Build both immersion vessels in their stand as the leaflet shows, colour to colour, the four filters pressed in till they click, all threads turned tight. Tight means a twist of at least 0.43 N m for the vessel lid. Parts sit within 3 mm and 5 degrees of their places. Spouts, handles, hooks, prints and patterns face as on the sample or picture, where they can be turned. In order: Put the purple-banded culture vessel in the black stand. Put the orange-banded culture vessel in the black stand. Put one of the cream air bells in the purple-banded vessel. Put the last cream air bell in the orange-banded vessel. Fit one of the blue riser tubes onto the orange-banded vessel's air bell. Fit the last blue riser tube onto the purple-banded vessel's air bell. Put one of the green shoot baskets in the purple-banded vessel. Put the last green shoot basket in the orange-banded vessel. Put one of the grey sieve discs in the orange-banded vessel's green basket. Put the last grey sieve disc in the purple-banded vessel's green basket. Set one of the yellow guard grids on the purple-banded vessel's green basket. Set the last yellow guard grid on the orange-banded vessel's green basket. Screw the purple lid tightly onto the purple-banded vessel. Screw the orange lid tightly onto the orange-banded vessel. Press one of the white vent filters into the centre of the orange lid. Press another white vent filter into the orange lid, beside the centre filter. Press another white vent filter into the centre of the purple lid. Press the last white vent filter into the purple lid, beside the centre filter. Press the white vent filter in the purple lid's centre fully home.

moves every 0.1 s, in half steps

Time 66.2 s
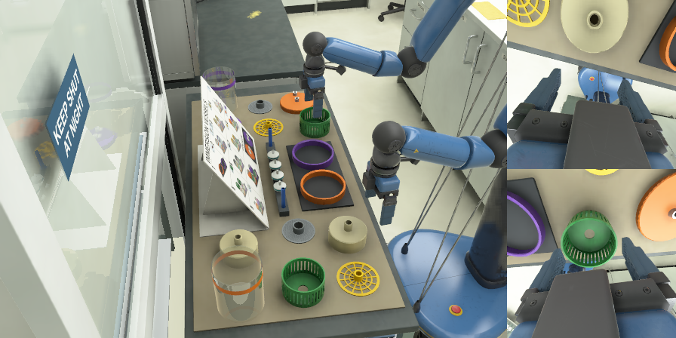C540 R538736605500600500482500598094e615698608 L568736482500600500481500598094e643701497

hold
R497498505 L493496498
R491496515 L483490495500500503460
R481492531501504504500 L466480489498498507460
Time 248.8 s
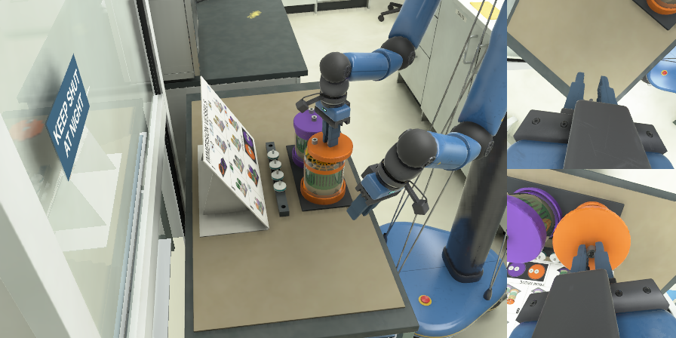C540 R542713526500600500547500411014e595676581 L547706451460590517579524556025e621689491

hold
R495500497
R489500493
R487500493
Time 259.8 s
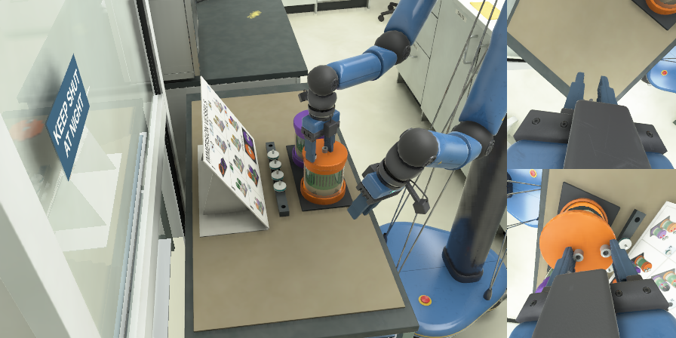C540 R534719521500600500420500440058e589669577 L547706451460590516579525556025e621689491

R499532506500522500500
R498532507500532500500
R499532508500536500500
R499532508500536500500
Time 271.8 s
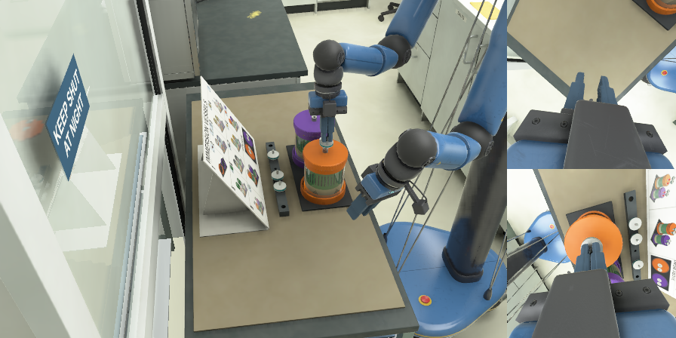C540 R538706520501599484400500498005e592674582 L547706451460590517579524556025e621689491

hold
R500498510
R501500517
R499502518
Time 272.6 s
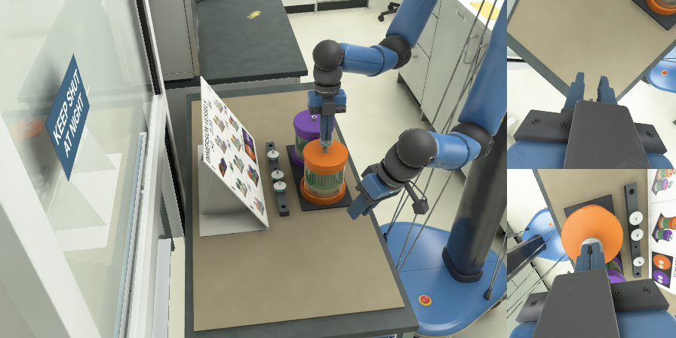C540 R538708524500599485400500498005e593676584 L547706451460590517579524556025e621689491

R500510500
R500508500
R500506500
R500508500
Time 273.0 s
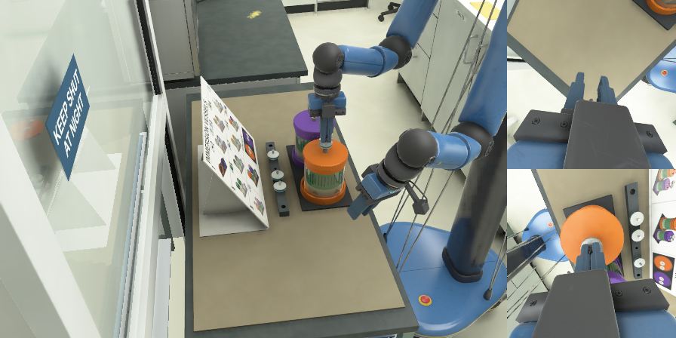C540 R538709524500599485400500498005e594676584 L547706451460590517579524556025e621689491

R500514500
R500522500500500500500
R500530500
R500534500
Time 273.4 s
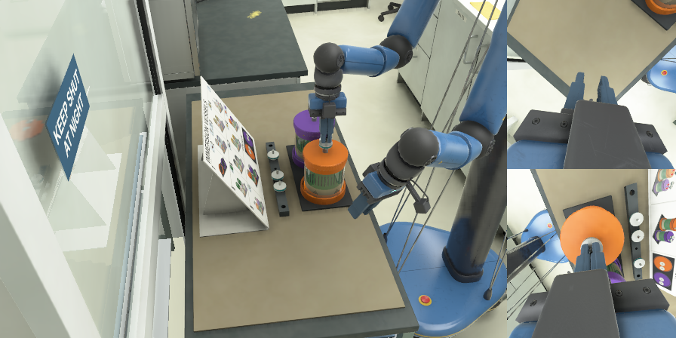C540 R538709524499599484400499498005e594676585 L548706451460590516579525556025e621689491

R500538500
R500538500
hold
R500530500
R498520501
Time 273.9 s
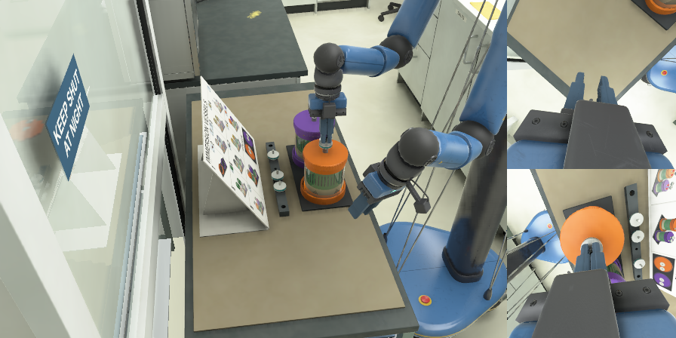C540 R538710524499599483400499498005e594677585 L548706451460590516579525556025e621689491

R498514501
R498508501
hold
hold
R501508502502500499515
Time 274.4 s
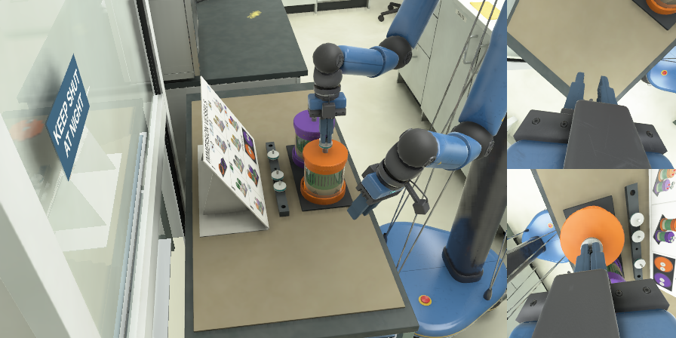C540 R538710524500599484400500498005e594677585 L547706451460590517579525556025e621689491

hold
hold
hold
hold
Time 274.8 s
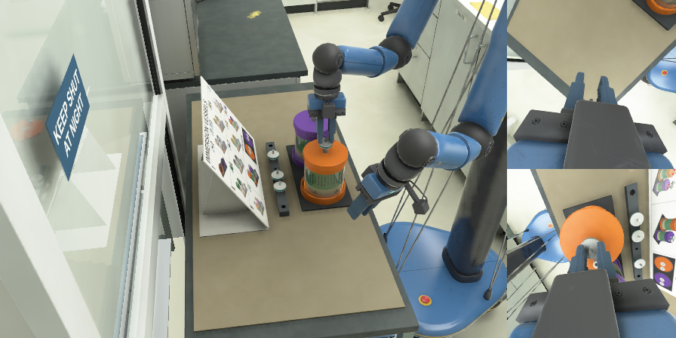C540 R538710524500599484400500498020e594677585 L547706451460590517579524556025e621689491

hold
R501504502
R501494502
R500482500
R491466502
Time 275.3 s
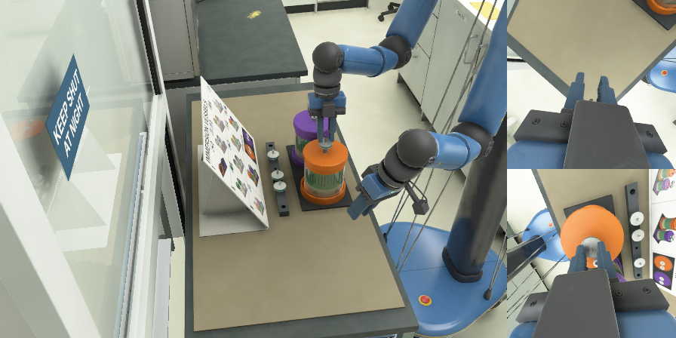C540 R538708524501599484400500498020e593676584 L547706451460590517579524556025e621689491

R481462505498500501505
R457480514
R433502522497500500500
R423522535
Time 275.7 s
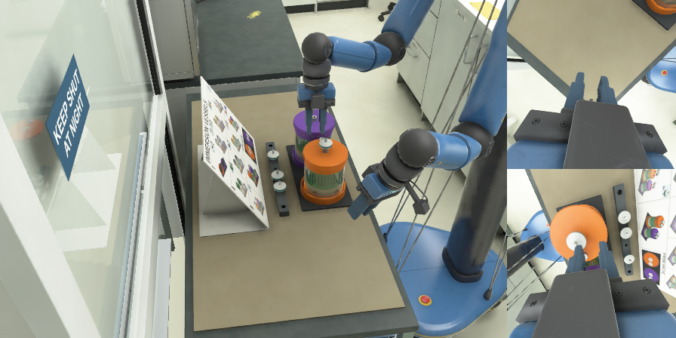C540 R529704527500599483400500498025e587672584 L547706450460590517579525556025e621689491

R421536545497500500500
R429544552496500501500
R438546557496500501500
R447552562496500501500
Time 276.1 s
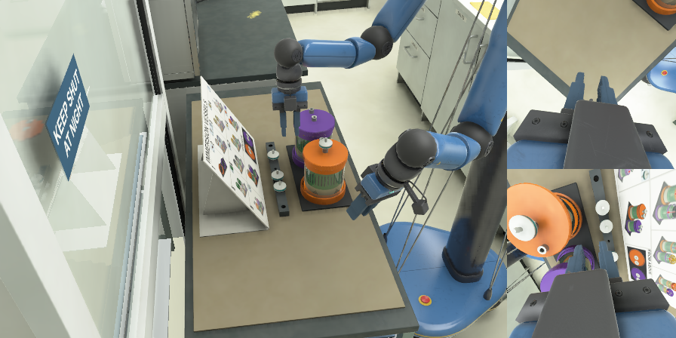C540 R513713538501598481400501498025e580670590 L547706451460590517579524556025e621689491

R454556565
R463562566496500501500
R469564563
R475568556498500501500
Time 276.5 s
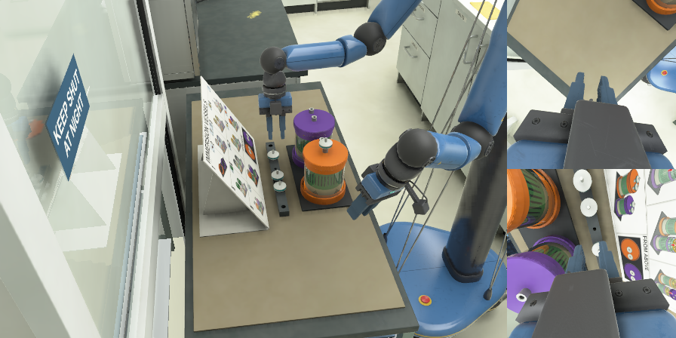C540 R504727553501597478400500498025e577671598 L547706451460590517579524556025e621689491

R485564542498500501500
R494548525
R499530511498500501500
R500512503
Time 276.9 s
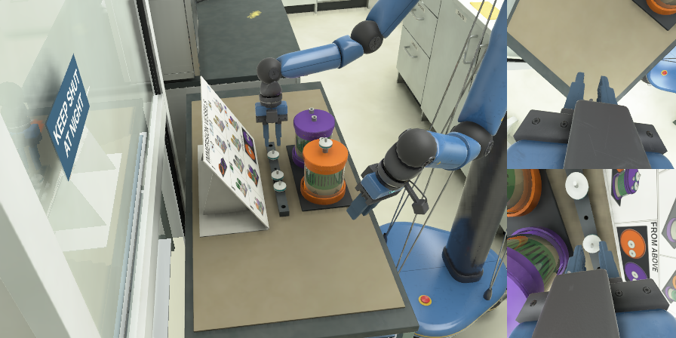C540 R502738559501597476400500498025e576671601 L547706451460590517579524556025e621689491

hold
hold
R500500500
R500502500
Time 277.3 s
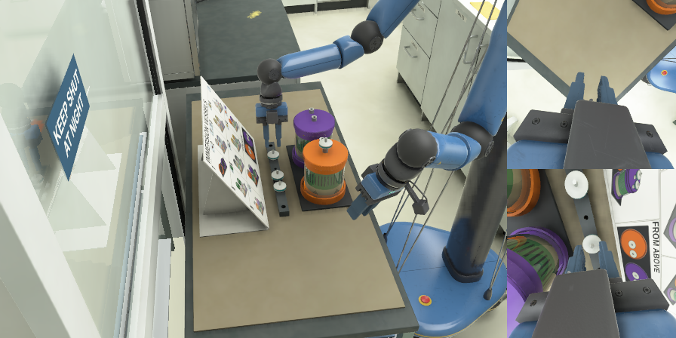C540 R502738559501597476400500498025e576671601 L547706451460590517579524556025e621689491

R500508500
R500516500
R502520499
R500520500
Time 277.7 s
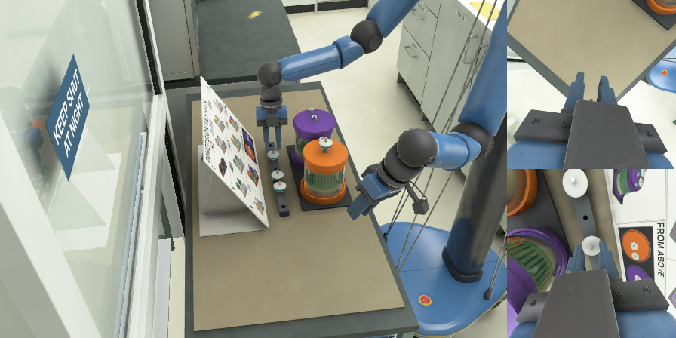C540 R502742559500597476400500498025e576671600 L547706451460590517579524556025e621689491

R501518502
R501514502
R501508502
R500504500
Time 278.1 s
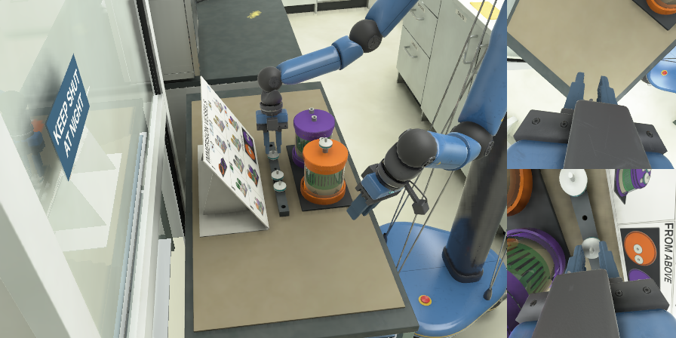C540 R502745559501597476400500498025e575670600 L547706451460590517579524556025e621689491

hold
hold
R500500500500500500475
hold
hold
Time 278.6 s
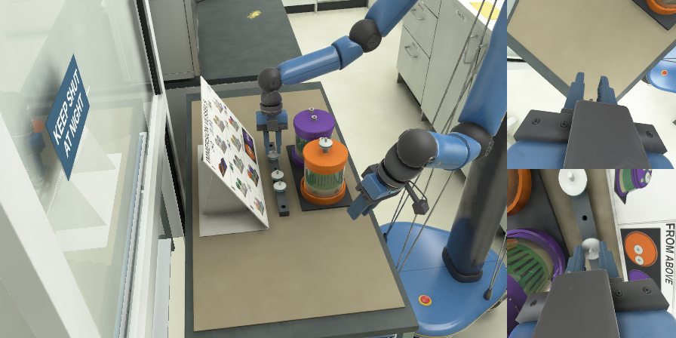C540 R502745559501597476400500498021e575670600 L547706451460590517579524556025e621689491

hold
hold
hold
R500496500
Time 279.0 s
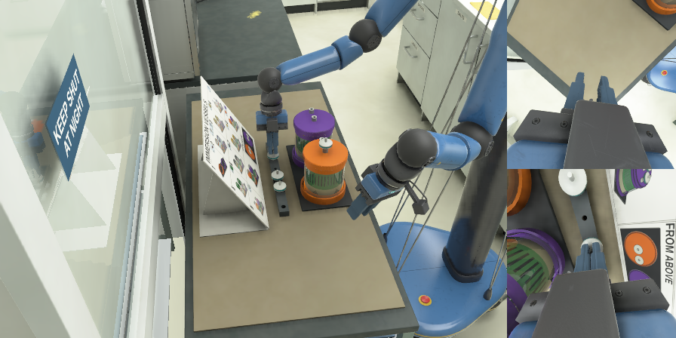C540 R502745559501597476400500498005e575670600 L547706451460590517579524556025e621689491

R500486500
R502472499500502500500
R504456492502510499500
R506446482502518499500
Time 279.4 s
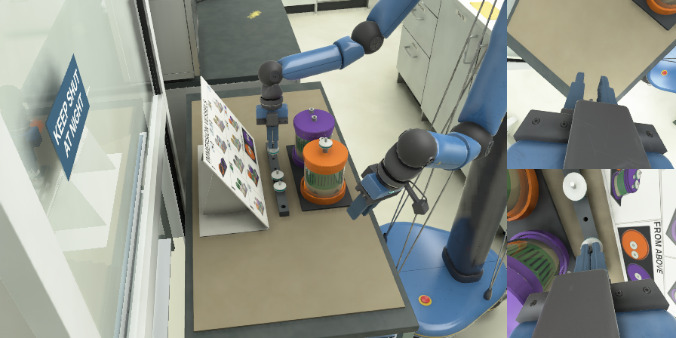C540 R502739558500597477400500501005e577671600 L547706451460590517579524556025e621689491

R509444473502526499500
R514446466504532499500
R516448462504536499500
R520448461502536499500
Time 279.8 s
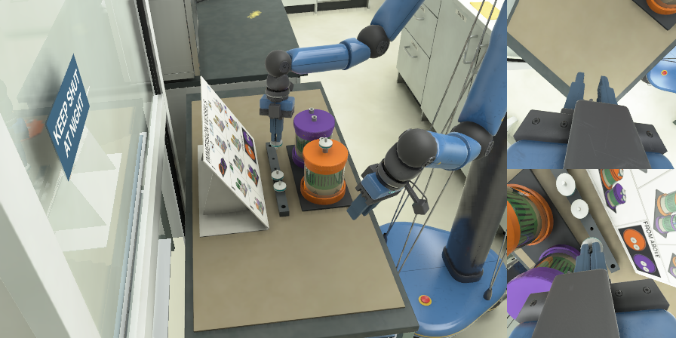C540 R505726550494598480404500528005e580673597 L547706451460590517579524556025e621689491

R524450463502536499500
R528450462502536499500
R533452464502536499500
R535452467502534499500
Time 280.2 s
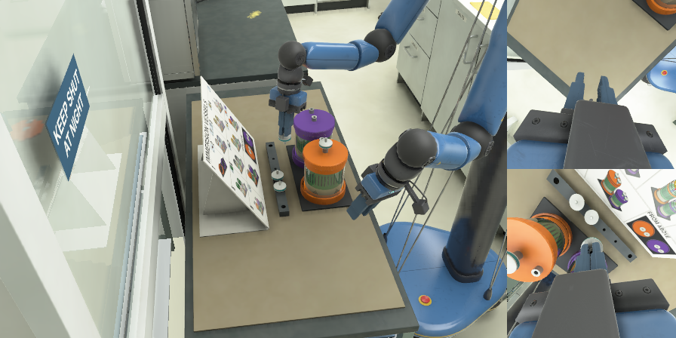C540 R512715542490598483415500553005e584674593 L547706451460590517579524556025e621689491

R539454469500534500500
R542456472501536502500
R544460475498536501500
R547464478498536501500
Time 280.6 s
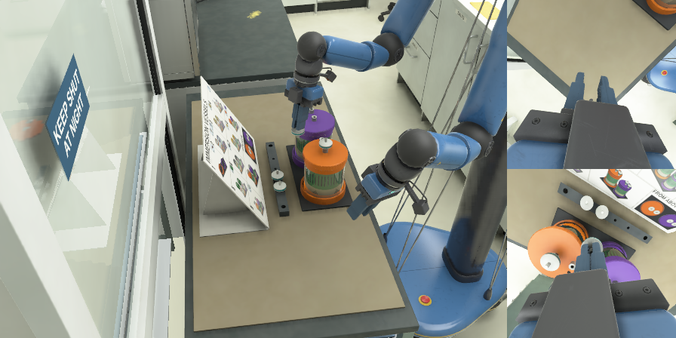C540 R521705536484598486433500574005e589676589 L547706451460590517579524556025e621689491

R549472484498536501500
R550478489498536501500
R546494494498534501500
R537506496497532502500
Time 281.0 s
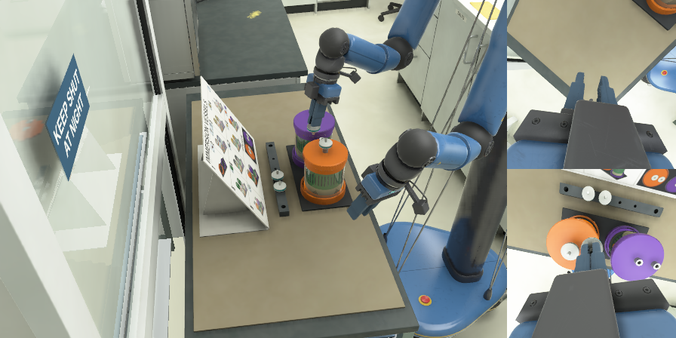C540 R532702533480597490455500590005e596679588 L547706451460590517579524556025e621689491

R523518500498524501500
R511520501498512501500
R504514502500504500500
R500504500500502500500
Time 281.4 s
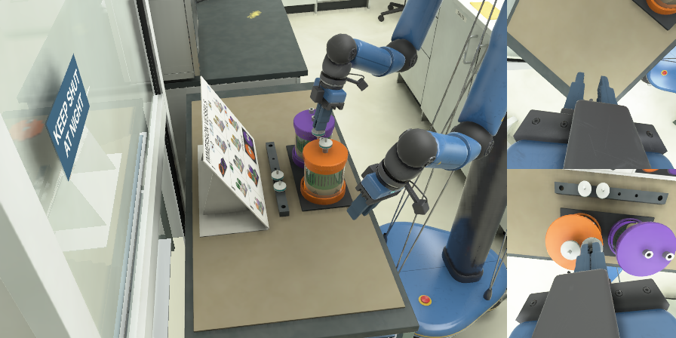C540 R534705534478597492464500593005e600681589 L547706451460590517579524556025e621689491

hold
hold
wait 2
R508500504
R515500509
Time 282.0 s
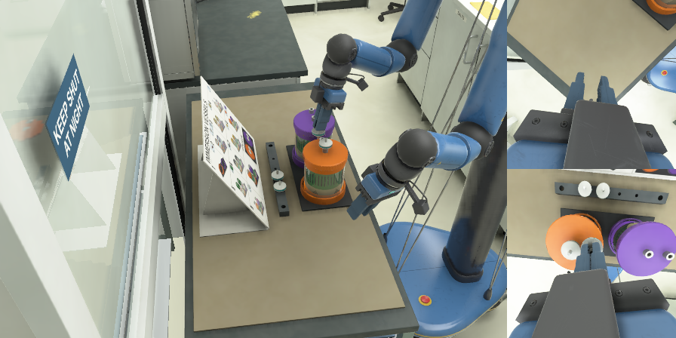C540 R535705534478597491464500593005e600682589 L547706451460590517579524556025e621689491

R515502509
R512506506
R507508502
R503510500
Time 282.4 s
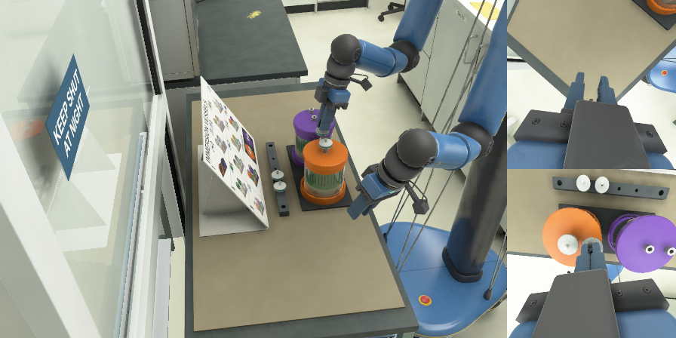C540 R537706535478597491464500593005e602683590 L547706451460590517579524556025e621689491

R500512500
R500512500
R501508502
R501506502
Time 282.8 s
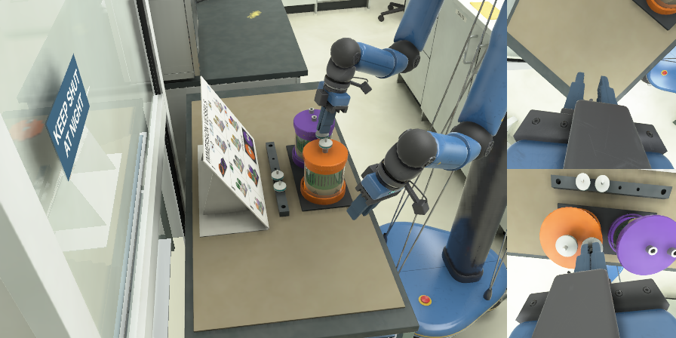C540 R537709535478597491464500593005e603684591 L547706451460590517579524556025e621689491

R500508500
R500514500
R499522498
R497528500
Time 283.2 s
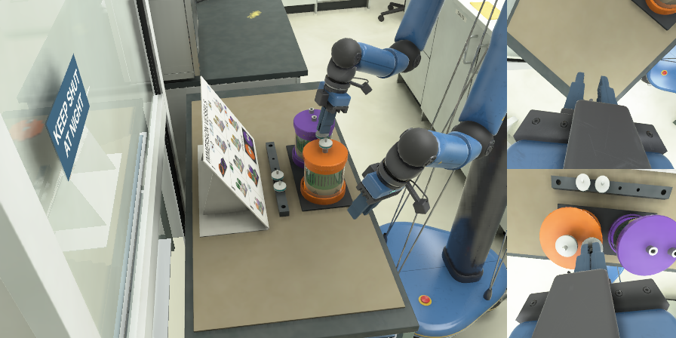C540 R537709535477597491464500593005e603684591 L547706451460590516579525556025e621689491

R497534500
R497540500
hold
hold
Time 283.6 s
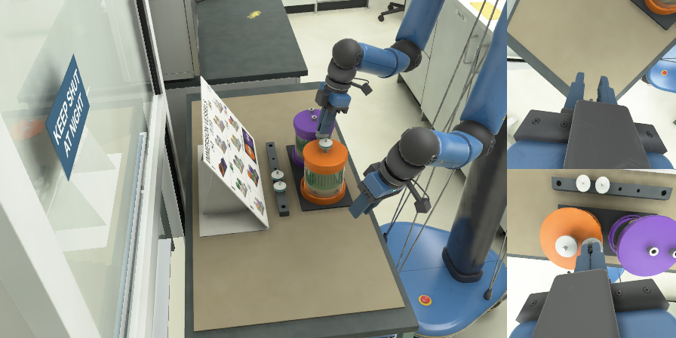C540 R537709535476597490464500593005e603684591 L548705451460590516579525556025e621689491

R497530500
R500522500
R500516500
R500510500
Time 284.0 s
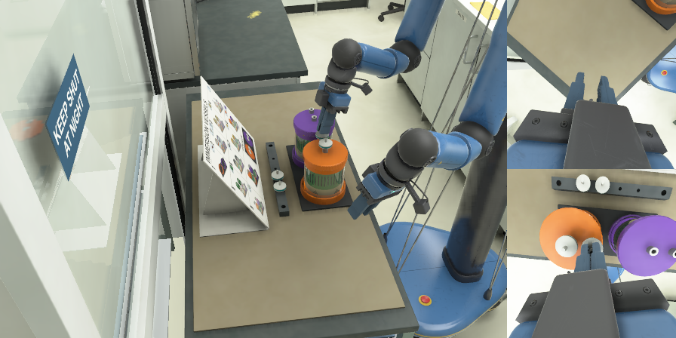C540 R537709535476597491464500593005e603684591 L547706451460590517579525556025e621689491

R500508500
hold
hold
R500508500502500496515
hold
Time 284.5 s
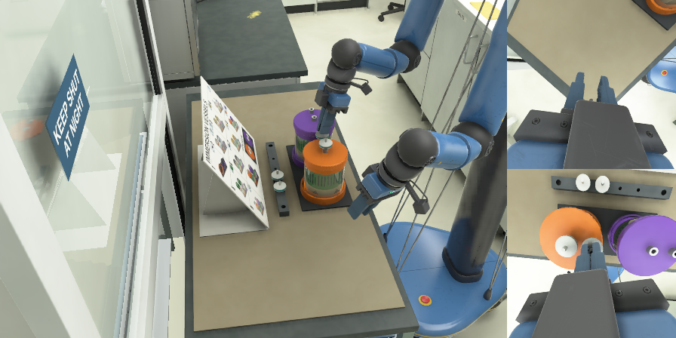C540 R537709535477597491464500593005e603684591 L547706451460590516579525556025e621689491

hold
hold
hold
hold
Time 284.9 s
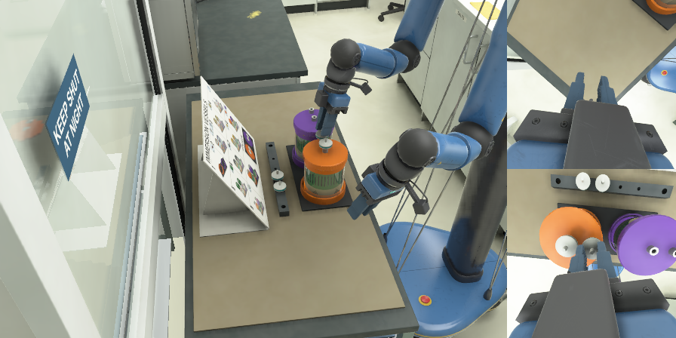C540 R537709535478597492464500593020e603684591 L547706451460590517579525556025e621689491

R498502501500500500500 L497502505
R500490503 L491506515
R505478506 L479514532499502498500
R513470513498500501500 L467520552499506496500
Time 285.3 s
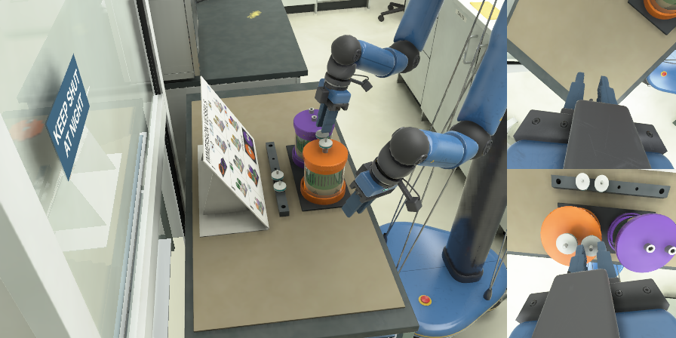C540 R538706535478597491464500593020e602684591 L544708456461591517580524555025e621689493

R527474530498500504540 L460524568498508494500
R542484553498500507540 L457526578498510491500
R549494574498500507540 L454524583498512491500
R543500586497500505540 L452522584498514491500
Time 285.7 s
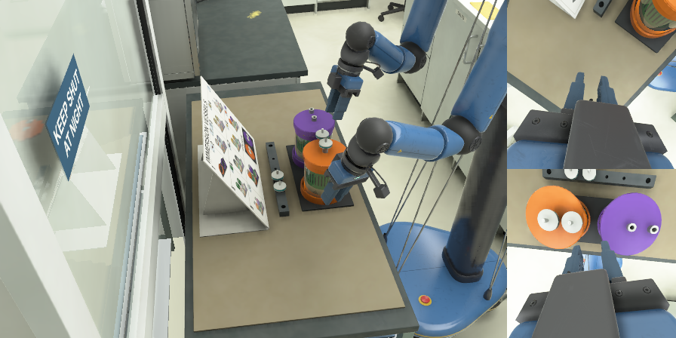C540 R547703548473596489464500593039e610689599 L534714473469593518586519548025e617689498

R535504592498500504538 L452524584498514491500
R526506594501500504500 L451524583499512493500
R518508596501500504500 L451522583501512492500
R509508598 L452524581500512490500
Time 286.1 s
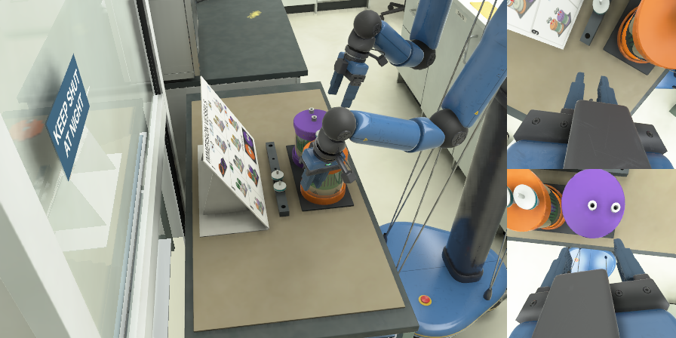C540 R553705569470595488464500593069e622694613 L523719492478595520591513539025e610687503

R505508599501500502500 L452524581498512491500
R500506600 L452526581501514492500
R499506595501500502500 L452532581501514492500
R500504587 L454536577501514492500
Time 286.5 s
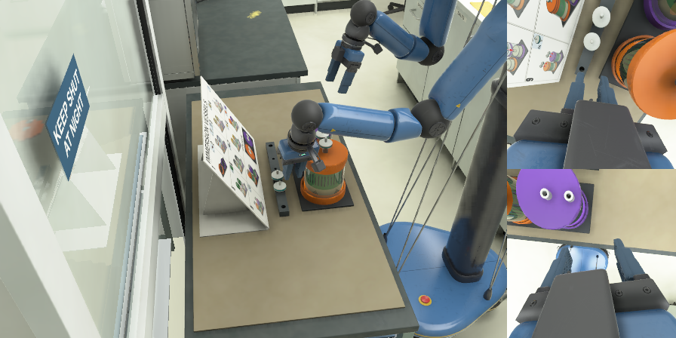C540 R553706591469595488464500593069e632695621 L513726510487597522596506529025e600683508

R504504569 L461542570501514492500
R505502545 L468550556501514492500
R503500523 L480548536502512493500
L490536516
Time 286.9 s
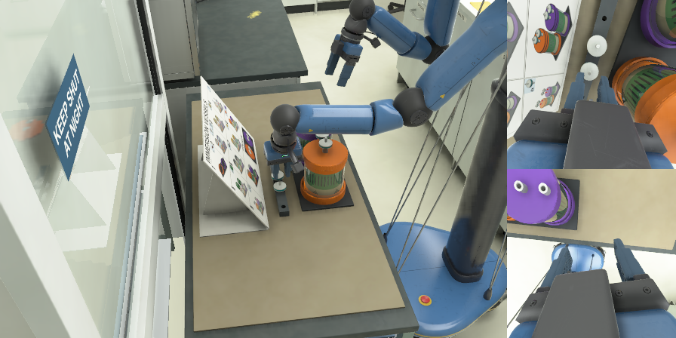C540 R554706600469594489464499593069e636695622 L507737521495597523598500520025e590677512

L497522502500502500500
hold
hold
hold
